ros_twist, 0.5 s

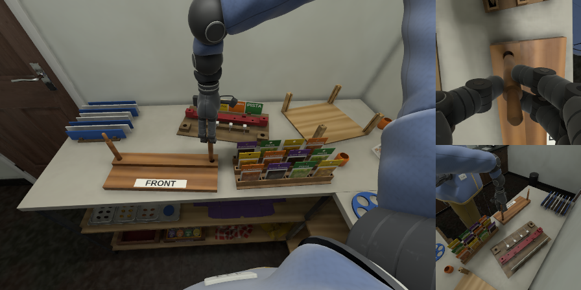R 580 -152 184, -3 1 -100, -88 48 3, 6, tips 0 -15 176, 15 12 178, -15 15 178. Base. Camera 131 -31 635, 64 -21 -74, -32 -95 0

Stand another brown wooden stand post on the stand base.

twist: {linear: {x: -0.004, y: -0.004, z: -0.024}, angular: {x: 0.00, y: -0.01, z: 0.00}}
gripper: {position: 0.000}
thumb: {thumb_x: 0.000, thumb_y: 0.000, thumb_z: 0.000}
index: {index_x: 0.000, index_y: 0.000, index_z: 0.000}
middle: {middle_x: 0.000, middle_y: 0.000, middle_z: 0.000}
cmd_vel: {linear: {x: 0.000, y: 0.000}, angular: {z: 0.000}}
